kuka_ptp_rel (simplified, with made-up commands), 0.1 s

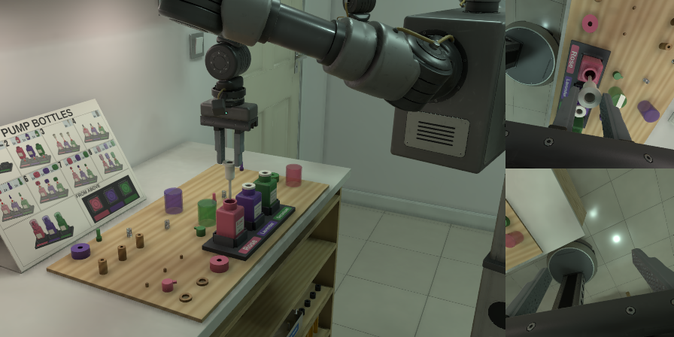R joints 130 40 -122 111 -75 27 156, 488 -312 298, 0 0 -100, 0 -100 0, 110. L joints 123 51 -121 129 -74 13 90, 416 338 216, 0 0 -100, 96 26 0, 30. Torso joints 803. Base. Camera -285 1118 595, 59 -72 -36, -77 -63 0

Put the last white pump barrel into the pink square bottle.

L: PTP_REL {A1 -1.28, A2 -0.14, A3 -0.53, A4 -0.09, A5 0.80, A6 -1.51, A7 0.01}
L: GRIP(20.8)
